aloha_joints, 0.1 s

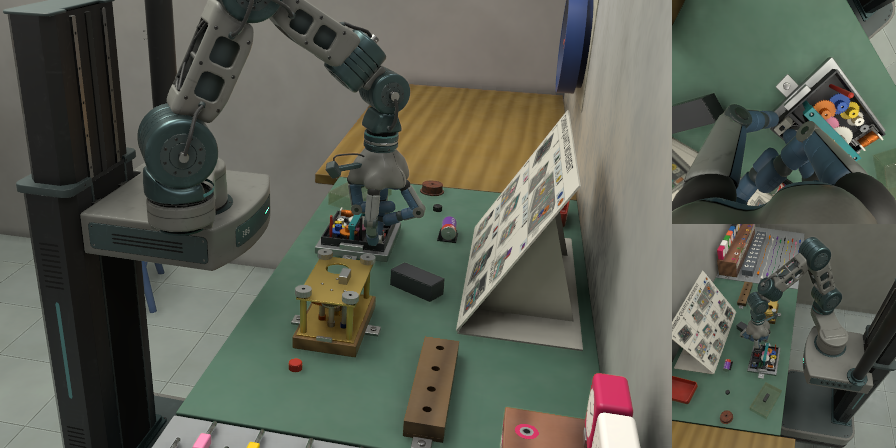R joints 69 -104 19 115 -1 47 -57, 403 44 50, -2 0 -100, -3 100 0, 16, tips 0 -23 158, -23 0 98, 0 12 157, -21 0 124. Torso joints 534. Base. Camera 650 -1205 617, -23 89 -40, 97 26 2
[1.205, -1.808, 0.326, 2.007, -0.013, 0.822, -0.988, 0.10, 0.000, -0.023, 0.158, -0.023, 0.000, 0.098, 0.000, 0.012, 0.157, -0.021, 0.000, 0.124, 0.534, 0.000, 0.000, 0.000]

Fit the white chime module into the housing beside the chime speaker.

[1.205, -1.808, 0.326, 2.006, -0.013, 0.822, -0.988, 0.09, 0.000, -0.018, 0.158, -0.023, 0.000, 0.098, 0.000, 0.015, 0.157, -0.021, 0.000, 0.124, 0.534, 0.000, 0.000, 0.000]
